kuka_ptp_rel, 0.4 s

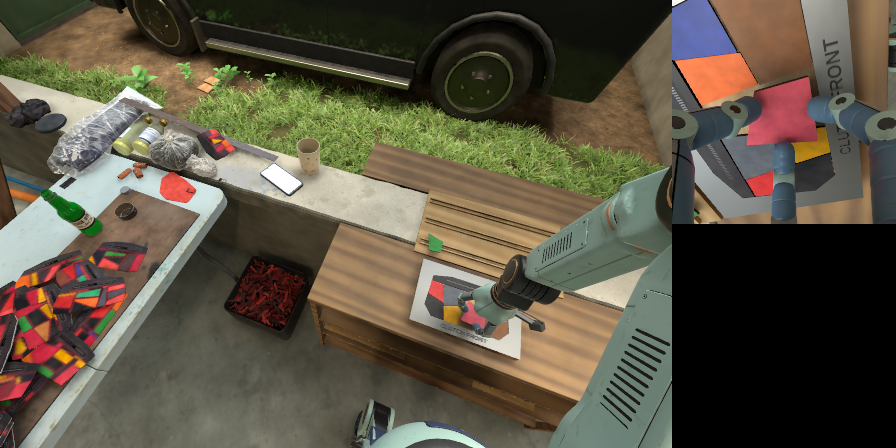R joints 1 41 127 -1 6 -138, 365 -4 57, 1 0 -100, -75 67 -1, 37, tips 0 -27 146, 23 14 146, -23 13 146. Torso joints 307. Base. Camera 33 239 808, 49 22 -84, 42 -91 0

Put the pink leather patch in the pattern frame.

PTP_REL {A1 -0.18, A2 1.75, A3 0.33, A4 0.78, A5 -1.89, A6 -2.44}
GRIP(22.4)
